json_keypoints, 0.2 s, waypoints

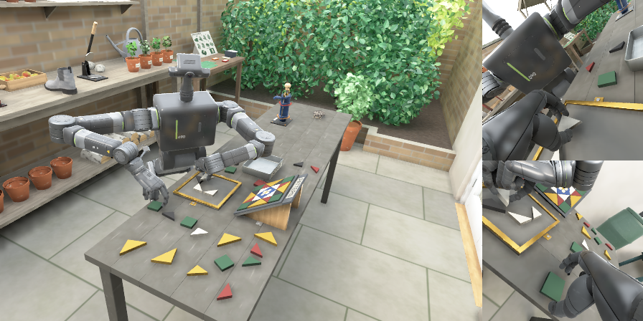R 434 -246 39, 0 0 -100, 70 71 0, 66, tips 15 6 124, 24 87 126, 6 87 126, -10 41 66, -21 40 59. L 337 6 47, -31 3 -95, 95 -8 -31, 22, tips 15 -27 124, 24 -64 125, 6 -64 125, -10 -42 56, -22 -42 51. Base. Camera 1507 -431 823, -78 40 -48, 42 90 7
{"right": {"points": [433.7, -246.0, 159.1, 403.6, -276.4, 39.1, 463.8, -215.2, 39.2], "thumb": [14.9, 6.5, 124.5], "index": [24.2, 87.2, 125.7], "middle": [6.0, 87.4, 125.9], "ring": [-9.6, 40.6, 65.9], "little": [-21.4, 39.5, 59.3]}, "left": {"points": [374.8, 2.3, 161.4, 357.2, 4.0, 40.9, 317.8, 7.4, 53.9], "thumb": [15.3, -27.2, 124.1], "index": [24.3, -64.2, 125.2], "middle": [6.0, -63.5, 125.2], "ring": [-9.7, -42.3, 56.4], "little": [-22.1, -41.6, 51.1]}, "base": [0.0, 0.0, 0.000]}

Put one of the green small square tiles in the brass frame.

{"right": {"points": [434.2, -246.1, 155.3, 404.4, -276.1, 35.3, 463.9, -215.6, 35.3], "thumb": [14.9, 8.0, 124.5], "index": [23.8, 86.6, 125.7], "middle": [6.0, 86.0, 125.9], "ring": [-9.6, 40.6, 66.0], "little": [-21.2, 39.5, 59.0]}, "left": {"points": [376.9, 1.7, 159.3, 350.8, 4.3, 41.4, 325.5, 6.5, 50.1], "thumb": [16.4, -40.7, 120.3], "index": [22.9, -57.6, 122.9], "middle": [5.9, -57.0, 122.1], "ring": [-9.8, -41.7, 56.8], "little": [-21.6, -41.8, 51.5]}, "base": [0.0, -0.1, 0.000]}
